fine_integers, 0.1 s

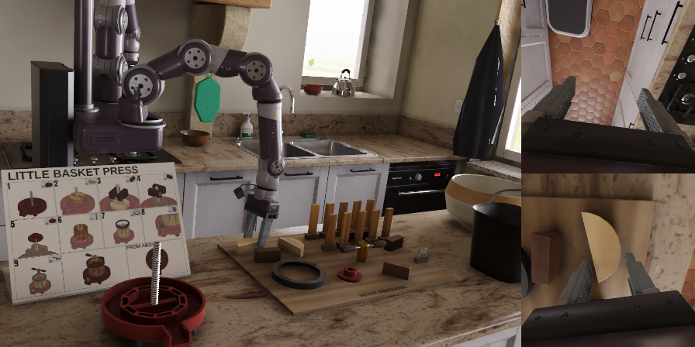R 363 -349 42, -16 -3 -99, -22 98 0, 51. L 192 416 352, 0 0 -100, 0 100 0, 94. Base. Camera -380 -1597 623, 49 83 -26, 87 -49 10
36267,-34895,4183,3240,-29634,236,5076,19182,41581,35196,-1,-31401,12,9400,0,0,0

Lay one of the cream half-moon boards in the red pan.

36209,-34872,4205,3247,-29638,245,5076,19171,41584,35191,-1,-31411,13,9400,1,-4,0
